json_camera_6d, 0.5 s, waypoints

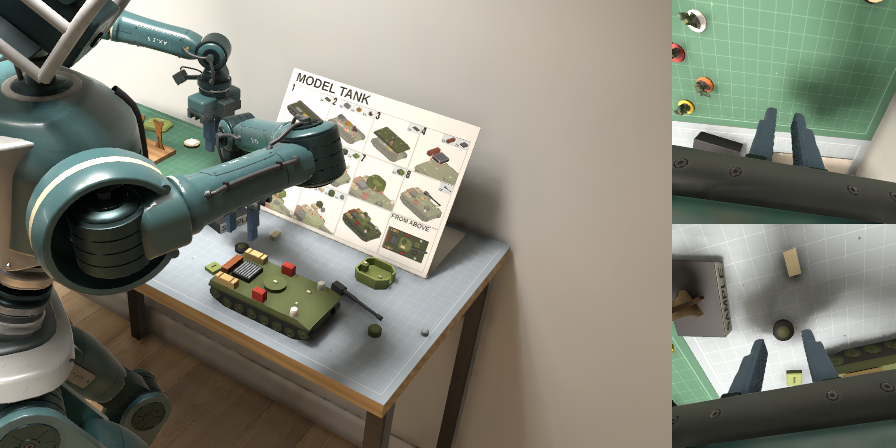R -180 10 1471, -5 83 56, 85 33 -41, 40. L -261 -174 1657, -8 83 55, 62 -39 68, 18. Base. Camera 888, 7 -83 -56
{"right": {"position": [-0.180, 0.010, 1.471], "rotation": [0.528, -0.454, 0.718, 0.848, 0.330, -0.415], "gripper": 0.040}, "left": {"position": [-0.261, -0.174, 1.657], "rotation": [-0.779, -0.398, 0.484, 0.622, -0.393, 0.678], "gripper": 0.018}, "base": [0.000, 0.000, 0.000]}

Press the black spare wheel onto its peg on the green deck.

{"right": {"position": [-0.181, 0.016, 1.475], "rotation": [0.584, -0.427, 0.690, 0.810, 0.359, -0.463], "gripper": 0.040}, "left": {"position": [-0.261, -0.174, 1.657], "rotation": [-0.779, -0.398, 0.484, 0.622, -0.393, 0.678], "gripper": 0.018}, "base": [0.000, 0.000, 0.000]}
